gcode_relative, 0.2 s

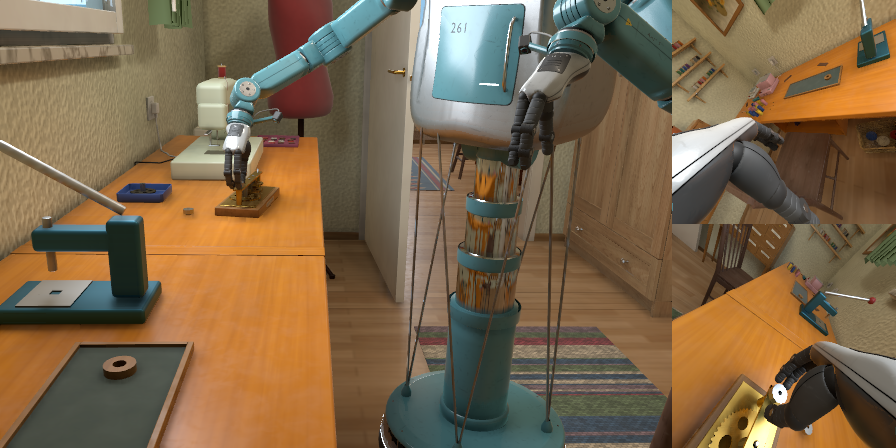R 393 -461 83, -1 0 -100, 80 61 -1, 32, tips 15 23 124, 24 70 125, 7 71 125. L 406 319 269, 0 0 -100, -98 -19 0, 96, tips 15 12 123, 21 -106 124, 4 -106 125. Base. Camera 1171 758 413, -64 -71 -29, -75 66 2

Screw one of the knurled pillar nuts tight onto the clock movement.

T1 G91 G1 X0.1 Y0.3 Z-0.3 A0.0 B0.1 C20.8 S32.4
